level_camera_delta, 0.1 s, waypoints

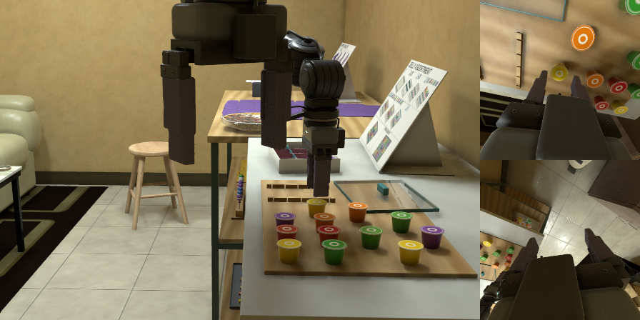R -9 111 520, 0 100 0, -80 0 -60, 94. L 153 318 1076, 0 100 0, 9 0 -100, 49. Base. Camera 389, 0 24 97, 100 -1 0

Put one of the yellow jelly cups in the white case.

R500500499 L498528500500500500500 B500500500
